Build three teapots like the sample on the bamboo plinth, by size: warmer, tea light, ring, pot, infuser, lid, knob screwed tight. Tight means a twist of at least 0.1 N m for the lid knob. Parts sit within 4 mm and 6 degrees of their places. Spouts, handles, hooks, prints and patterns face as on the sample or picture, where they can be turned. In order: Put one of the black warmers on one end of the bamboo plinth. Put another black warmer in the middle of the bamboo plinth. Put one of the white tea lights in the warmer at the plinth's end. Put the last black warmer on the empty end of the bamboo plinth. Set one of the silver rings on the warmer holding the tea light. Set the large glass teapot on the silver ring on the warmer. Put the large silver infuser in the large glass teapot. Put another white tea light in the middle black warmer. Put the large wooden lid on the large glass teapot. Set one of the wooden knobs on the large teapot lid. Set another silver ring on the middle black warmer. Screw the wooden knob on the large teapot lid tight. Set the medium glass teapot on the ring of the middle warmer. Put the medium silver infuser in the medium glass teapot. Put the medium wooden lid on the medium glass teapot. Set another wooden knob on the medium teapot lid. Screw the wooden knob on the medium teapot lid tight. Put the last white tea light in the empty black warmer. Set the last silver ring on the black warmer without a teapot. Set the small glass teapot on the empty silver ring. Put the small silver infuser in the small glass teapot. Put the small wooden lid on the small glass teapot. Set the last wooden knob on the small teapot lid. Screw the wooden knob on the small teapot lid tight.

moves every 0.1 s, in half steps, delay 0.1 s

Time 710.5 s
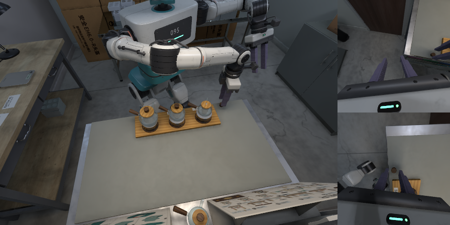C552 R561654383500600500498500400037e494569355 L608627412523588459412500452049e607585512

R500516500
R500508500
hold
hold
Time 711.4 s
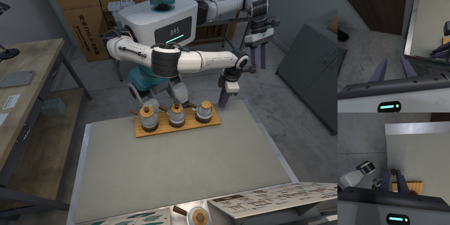C552 R561657383500600500498500400020e494571355 L608627412523588459412500452049e607585512

hold
R500500500500500500493
R500500500500500500504
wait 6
R500486500500498500500 L495496496500508500506
R500470500500494500500 L491490491500518500500
R500454500500486500500 L482490484498526499500
R498444499500480500500 L473494478496532499500
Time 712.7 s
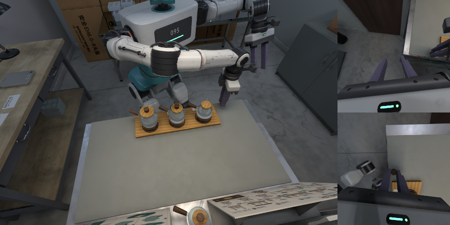C552 R561654383500600500500500400020e494569355 L606626411520588457409500458049e607584512

R497436497500474500500 L468498475494536498500
R495430496499472502500 L469502473494538498500
R491428495499472502500 L469504473494538500500
R487430489500472500500 L467502474492538499500
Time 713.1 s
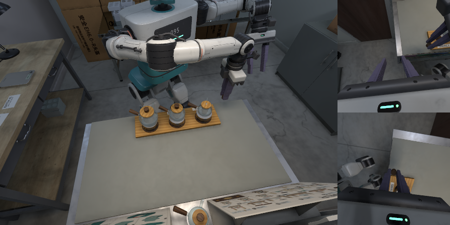C552 R561640383500600500519500402020e492563354 L600626406509586451402500483055e607585511

R479436482500472500500 L467502474492538499500
R470442475500472500500 L467502474491538501500
R460454470501472503500 L467504472491536501500e505500491
R451464463501474503500 L465504473489536503500
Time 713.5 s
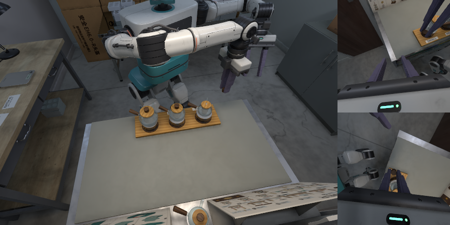C552 R556626379501600500539499408020e486557352 L593626400493583445401500512055e608586510

R447478457500474500500 L465502473489536503500
R445486456500472500500 L465504473491536503500
R445492456499472502500 L463502473488536504500
R445498456499472502500e443502475 L462504475487536506500
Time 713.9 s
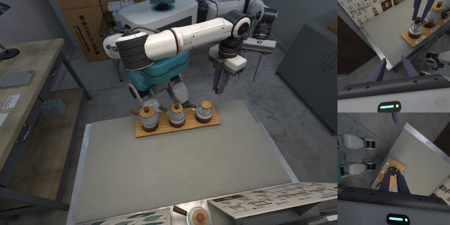C552 R543620369501600500560500420020e471556343 L584627393474578443409500541055e609588505

R448504459499476502500e446504478 L463504473487536508500e508512469
R456508466499480502500 L461504472489536509500
R472514478502484501500 L462502475489536509500
R485516489500488500500 L460504474488534511500
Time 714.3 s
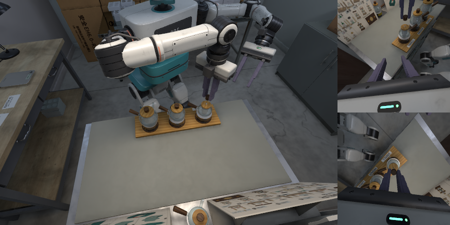C552 R534620362500600500572500430020e462557339 L577628388457571445421500562055e611590499

R494510494 L460502474487534513500
L460504474487534513500
L458504473489534515500
L458502473490532516500
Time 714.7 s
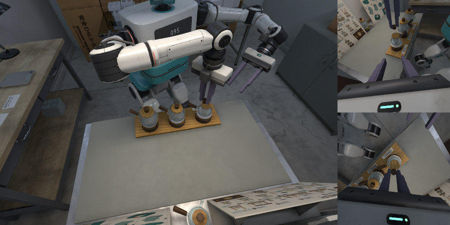C552 R532623360500600500576500434020e460558338 L568629382437562453441500580055e612596488

L458502473490532518500
L456502473489530520500
L456502473490530522500
L455502470492528523500
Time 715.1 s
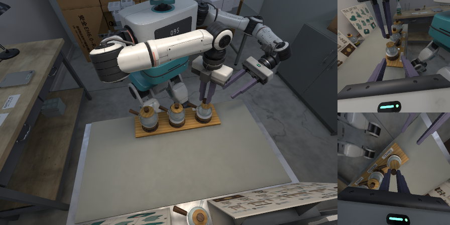C552 R532623360500600500575500434020e460558338 L559629376419549467462500592055e610603473

L454502468494526523500
L453504470494526525500
L454502468495522528500
L456502466495518528500
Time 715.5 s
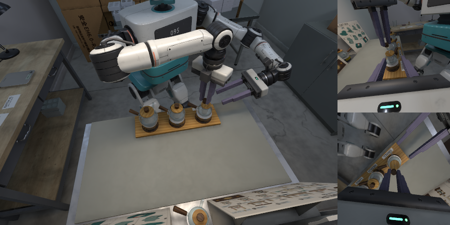C552 R532623360500600500575500434020e460558338 L549629370406531484483500598055e604611456

L465500473496512524500
L475500479499506516500
L487500489499502508500
hold
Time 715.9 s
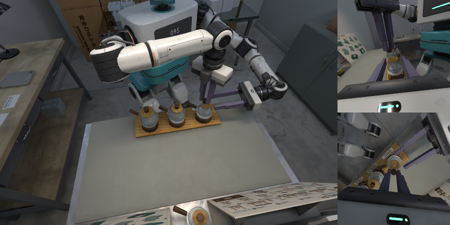C552 R532623360500600500575500434020e460558338 L541630364401513493493500600055e595616443

hold
hold
hold
L484510499
L465516497
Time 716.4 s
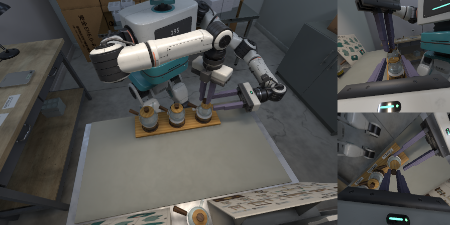C552 R532623360500600500575500434020e460558338 L540630363401512493493500600055e595616442

L463516496
L473512497
L484508499
L490504499
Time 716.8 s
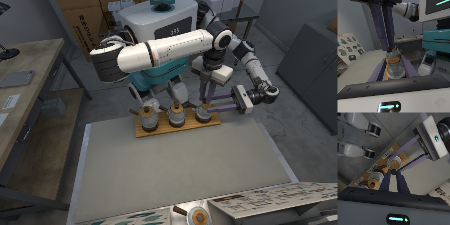C552 R532623360500600500575500434020e460558338 L534633363401512493493500600055e593619442

hold
hold
L500500500500500500482
hold
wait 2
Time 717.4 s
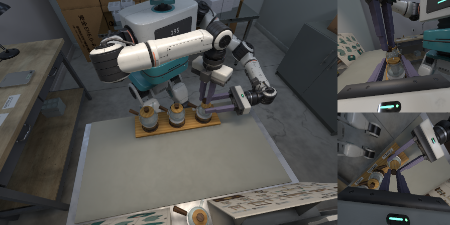C552 R532623360500600500575500434020e460558338 L532633363401512493493500600055e593619442

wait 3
L500500500500500500494
hold
hold
R509508509
R518516516
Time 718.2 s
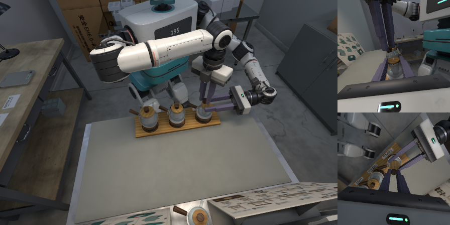C552 R532623360500600500575500434020e460558338 L532633363401512493493500600041e593619442

R516518514
R508516507
R504514501
R500512500
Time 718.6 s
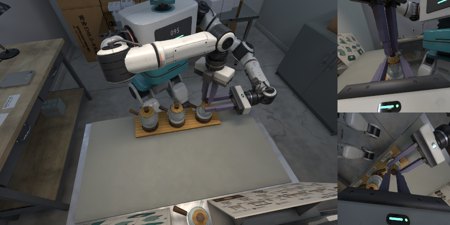C552 R535626363500600500575500434020e464560338 L532633363401512493493500600041e593619442

R500512500
R500512500
R500508500
hold
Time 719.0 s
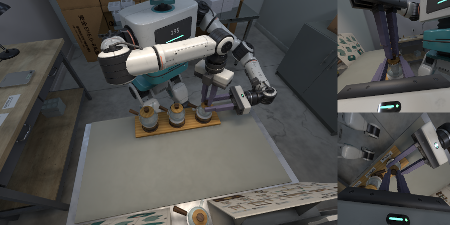C552 R535629363500600500575500434020e464561338 L532633363401512493493500600041e593619442

hold
R500504500500540500492
R500504500500582500500
R500504500500598500500e498480506
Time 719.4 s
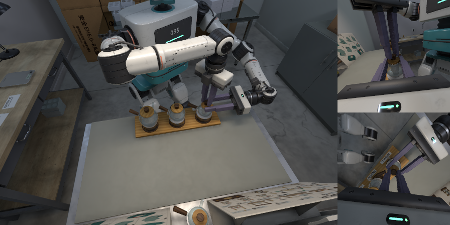C552 R535629363500600500561500420020e464561338 L532633363401512493493500600041e593619442

R500504500500600500500
R500504500500600500500
R500504500500600500500
R501504498500600500500
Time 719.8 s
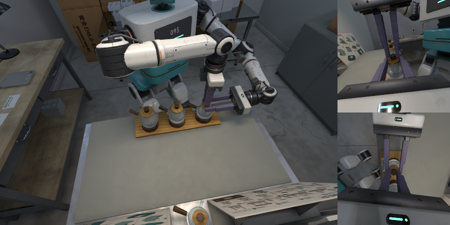C552 R535629363500600500491500400020e464557339 L532633363401512493493500600041e593619442

R499504497500600500500e499476510
R499504497500600500500
R498504499500600500500 L499500502
R501504498497600501500 L499500502500500500500
